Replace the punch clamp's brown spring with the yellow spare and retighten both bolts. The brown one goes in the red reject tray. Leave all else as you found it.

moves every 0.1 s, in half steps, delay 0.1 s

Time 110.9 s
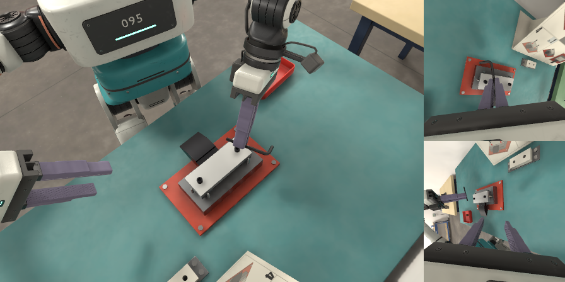C560 R439624301561570537436571471060e343601321 L509633321484591463466459415006e557574413

L612514481541420493500e452480435
R498500498 L606516482538422499500e455496431
L602520482535424504500
L596530481527426505500
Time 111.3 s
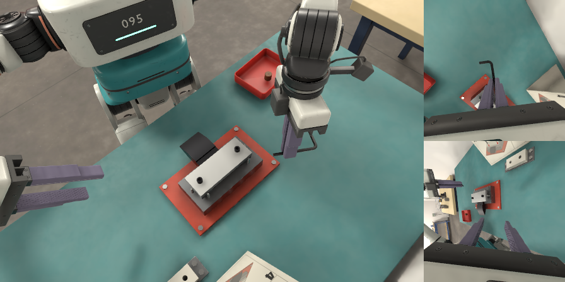C560 R436625300561570537436571471060e342602321 L533637317501599488521488403006e548570400

L588546479517432505500
L581558478507436503500
L581566476502438500500
L573566477500446500500
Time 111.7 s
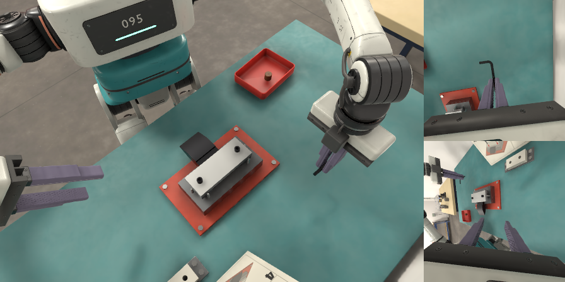C560 R436625300560570537436571471060e342602321 L552647312500600500567500426006e544579388

L558562482498456498500
L540550487498470498500
L521536492500484498500
L508526497
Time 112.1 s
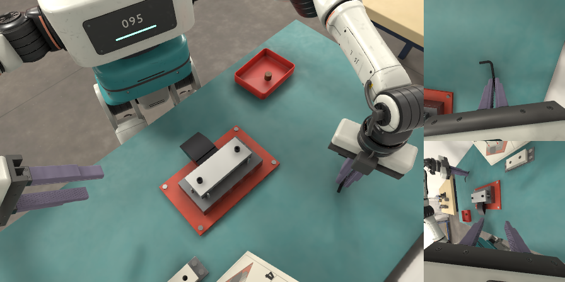C560 R436625300560570537436571471060e342602321 L563658309500600500585500448006e543589382

L502516500
L500508502
hold
hold
